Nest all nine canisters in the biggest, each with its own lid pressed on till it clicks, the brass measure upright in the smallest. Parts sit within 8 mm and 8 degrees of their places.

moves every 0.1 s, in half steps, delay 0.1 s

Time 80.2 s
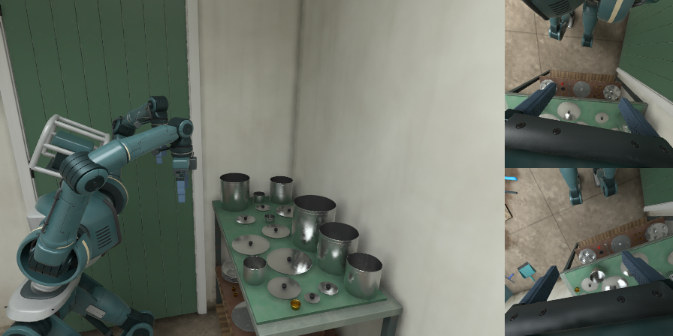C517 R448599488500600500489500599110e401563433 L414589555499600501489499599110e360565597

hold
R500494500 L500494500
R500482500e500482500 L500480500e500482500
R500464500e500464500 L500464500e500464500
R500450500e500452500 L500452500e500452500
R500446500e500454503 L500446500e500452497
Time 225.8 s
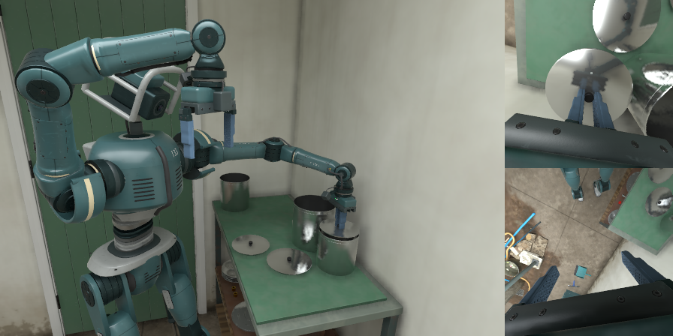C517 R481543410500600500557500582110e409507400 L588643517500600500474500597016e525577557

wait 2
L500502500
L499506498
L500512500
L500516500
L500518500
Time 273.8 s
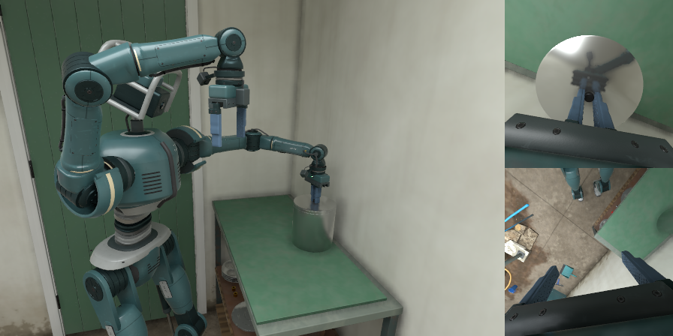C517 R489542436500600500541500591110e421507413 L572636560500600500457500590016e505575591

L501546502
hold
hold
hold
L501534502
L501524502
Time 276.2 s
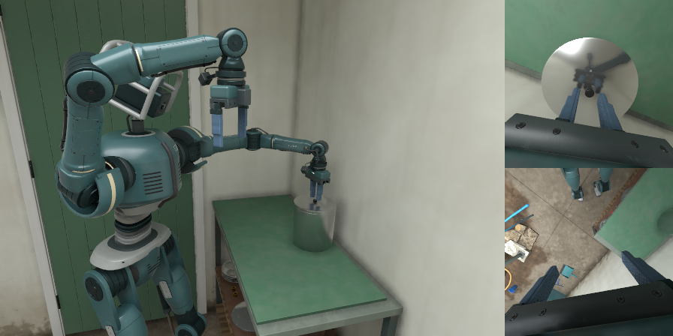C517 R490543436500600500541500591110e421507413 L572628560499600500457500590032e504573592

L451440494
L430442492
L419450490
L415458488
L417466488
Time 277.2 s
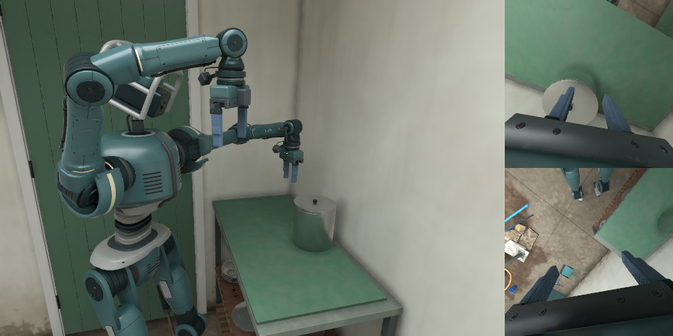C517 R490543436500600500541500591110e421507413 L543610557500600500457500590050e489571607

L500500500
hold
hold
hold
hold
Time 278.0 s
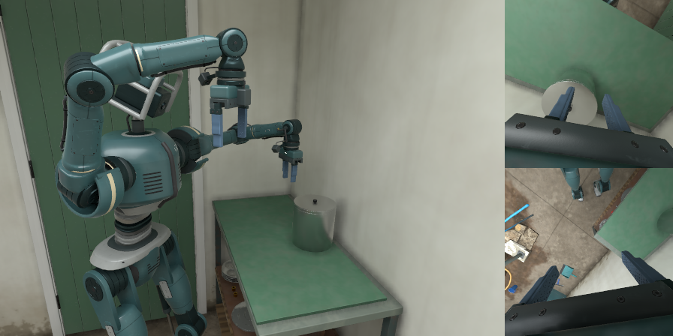C517 R490543436500600500541500591110e421507413 L543610557500600500457500590050e489571607

done
